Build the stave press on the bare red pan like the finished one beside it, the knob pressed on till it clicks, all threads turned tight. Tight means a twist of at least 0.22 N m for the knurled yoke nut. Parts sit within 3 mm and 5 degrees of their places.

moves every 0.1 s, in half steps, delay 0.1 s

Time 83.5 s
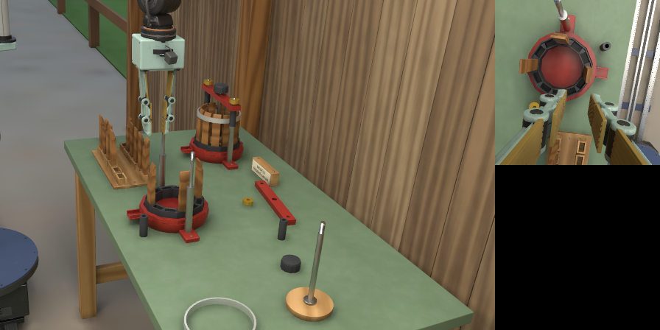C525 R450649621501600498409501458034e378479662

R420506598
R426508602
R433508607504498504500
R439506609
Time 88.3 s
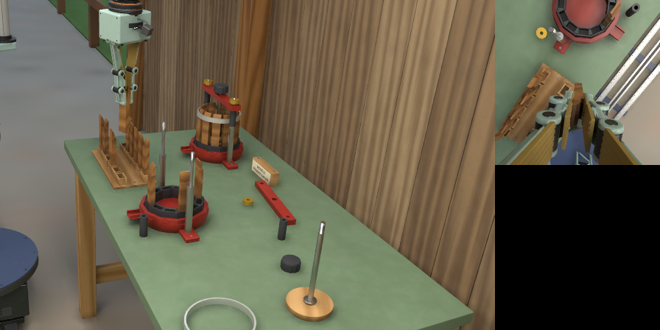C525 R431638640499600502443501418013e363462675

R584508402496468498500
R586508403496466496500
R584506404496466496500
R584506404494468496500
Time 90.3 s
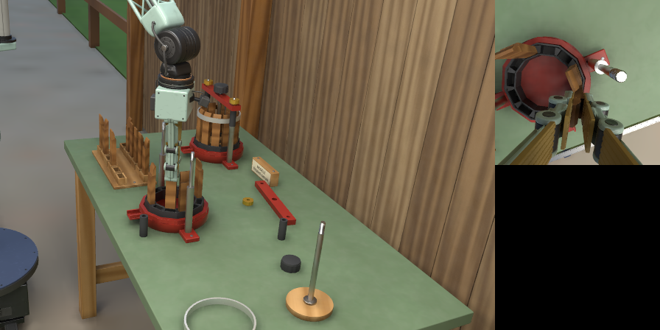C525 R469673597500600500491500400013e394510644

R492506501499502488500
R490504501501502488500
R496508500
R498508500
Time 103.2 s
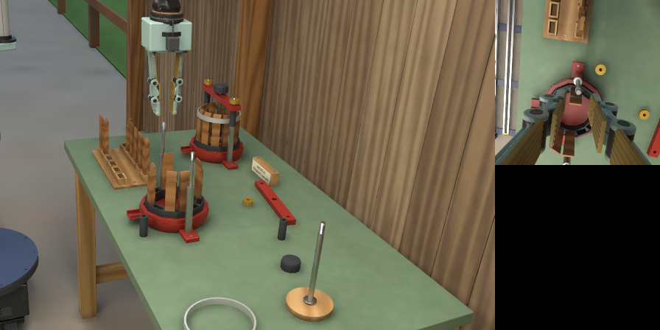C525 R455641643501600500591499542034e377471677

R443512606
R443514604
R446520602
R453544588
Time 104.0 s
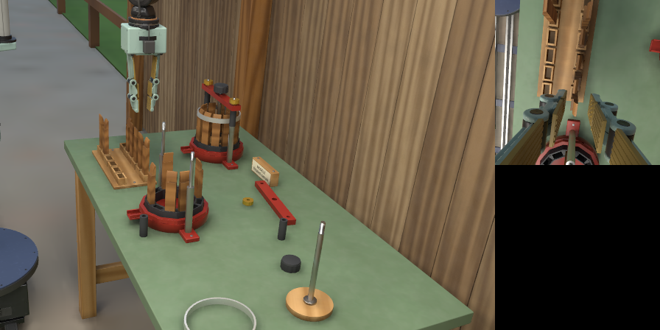C525 R437657678501600498590500543034e380469693

R500558500
R500526500
hold
hold
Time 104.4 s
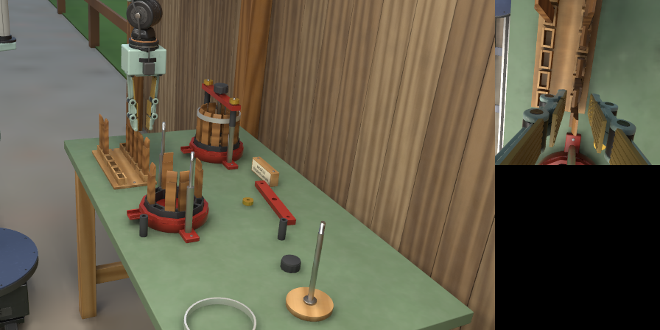C525 R437670678500600500590500543034e389479691

hold
R500518500500498500500
R500538500
R500560498
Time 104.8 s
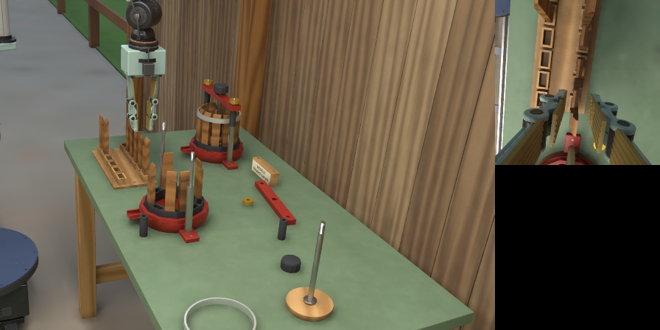C525 R436671678500600500590500544034e389479690

R500566500
R500556500
R500540500500500498466
R498520500
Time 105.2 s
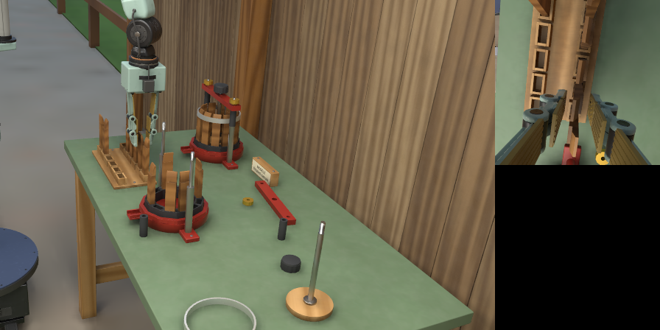C525 R437684678499600500590500544034e397489688

hold
hold
hold
hold
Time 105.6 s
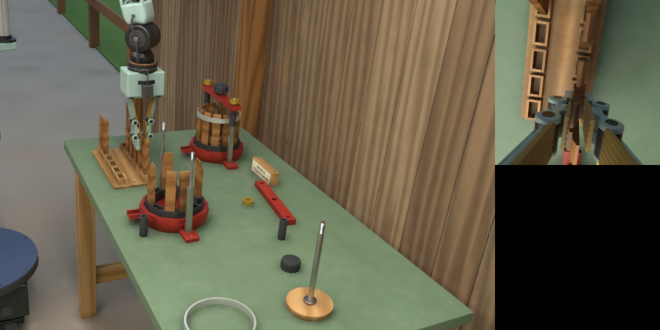C525 R436687678500600500590500544013e399491688

R502496500
R502474500
R500446500
R498412500
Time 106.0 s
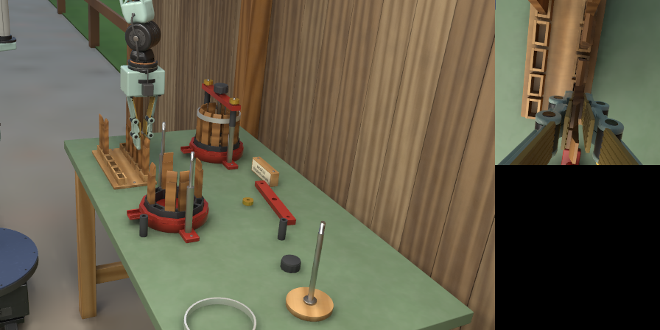C525 R437685678500600500590500544013e397489688

R500390500
R500378500
R500376500
R500376500
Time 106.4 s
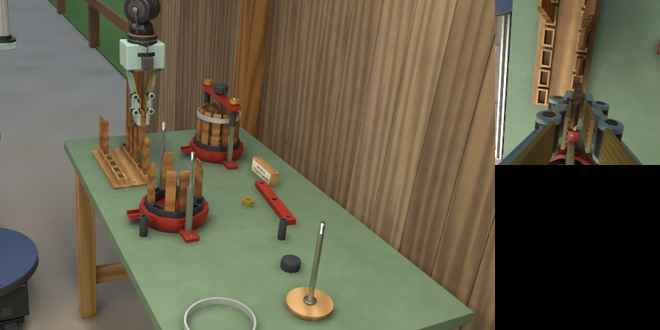C525 R437663678502600500590499544013e383473692

R504378496
R525390484500506504500
R553410470500512504500
R582450452502516504500
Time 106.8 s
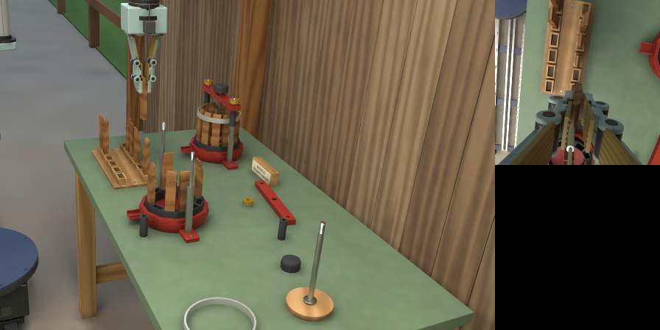C525 R440634676501600499591499541013e366459695

R599484438500520500500
R602506424500522498500
R593508413498524496500
R582508402498524494500
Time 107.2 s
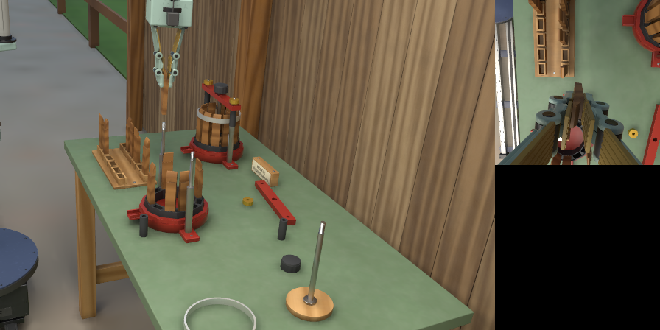C525 R457630665498600501596502529013e375466689

R571510395496524496500
R561510389496522496500
R557510386496522496500
R555510384496524496500
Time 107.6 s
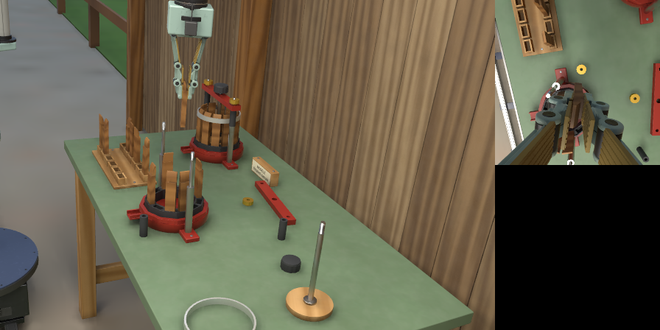C525 R474631640498600501599502511013e386482673

R555516388496524496500
R550542400496520498500
R541572417496516498500
R526602450496510496500
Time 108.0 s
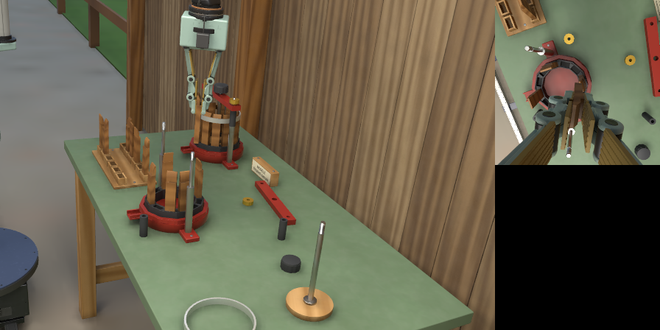C525 R485637617498600502600502495013e394498660

R510620481
R502624496494502496500
R500618498
R498594500
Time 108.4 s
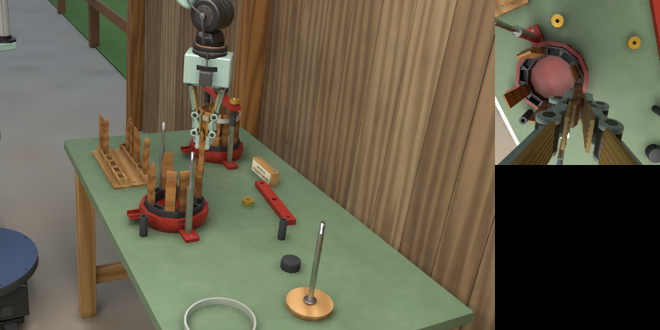C525 R488658613499600501600501491013e400509657

R500566502
R500532502
hold
hold
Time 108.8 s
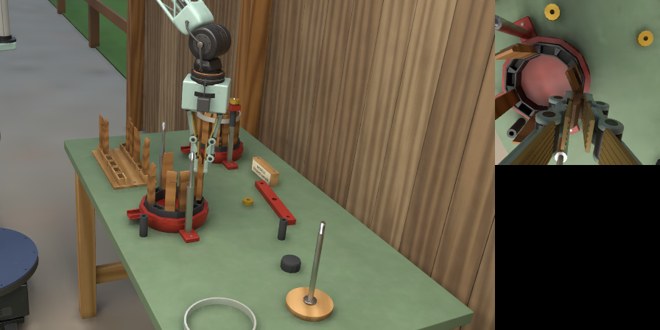C525 R488673613500600500600500491013e404516655

hold
R500502500502500500500
R500504496506500500500
R499506492510500499500
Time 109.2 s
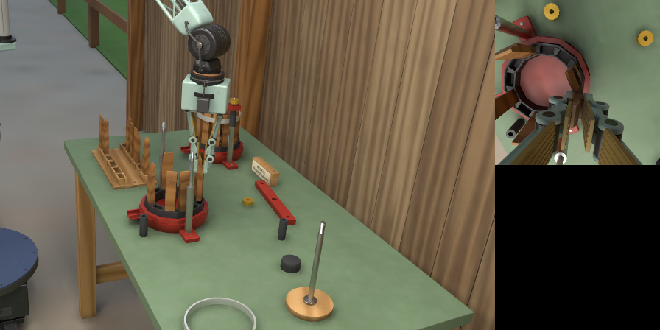C525 R488673613500600500600500491013e404516655

R499508490512500499500
R500506494510500499500
R500510498
R498510498
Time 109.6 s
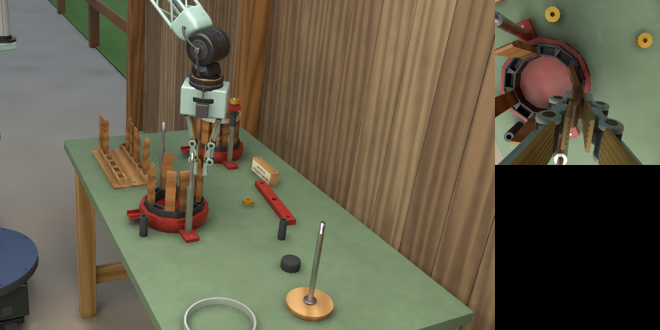C525 R487674612500600507600500491013e403520650

hold
R500500496
R500502496
R500504498498500500500
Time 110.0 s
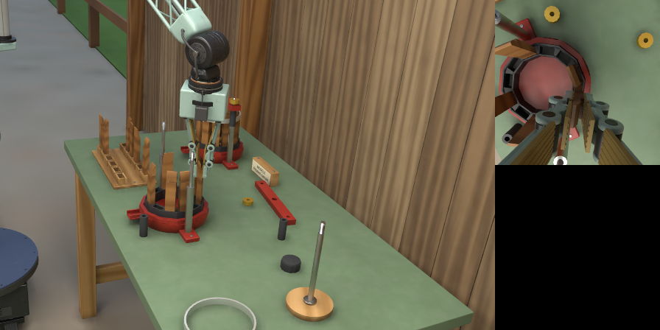C525 R487675611501600507600500491013e403521650

R500508502496500500500
R502508504494500500500
R502510506494500502500
R502506506496500502500
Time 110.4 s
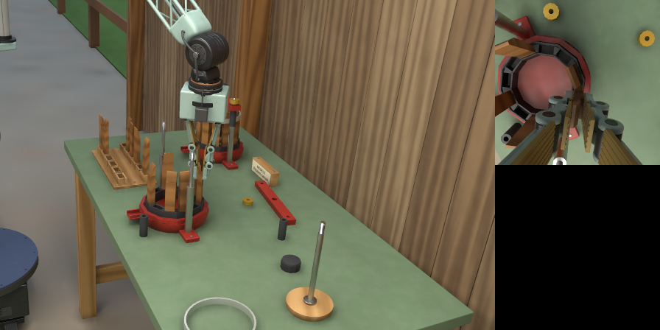C525 R487677612501600504600500491013e404521652

hold
R500500500
hold
hold
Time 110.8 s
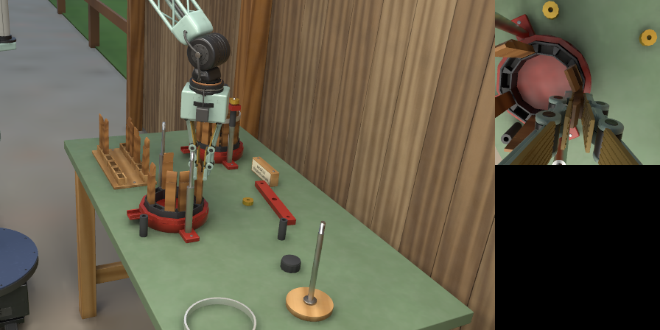C525 R487678612500600503600500491013e405521652

hold
R500510506496500500500
R499520508494498500512
R499516508
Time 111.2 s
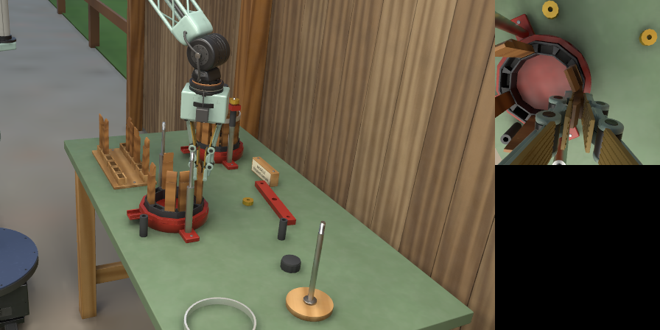C525 R487678612500600503600500491013e405521652

R500504502498500500500
hold
R500496500
R498476500
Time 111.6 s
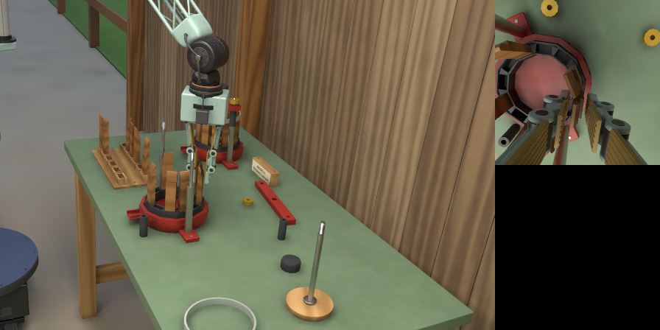C525 R487680613500600500600500492025e406521654

R498450500
R500416500
R502396500
R500382500
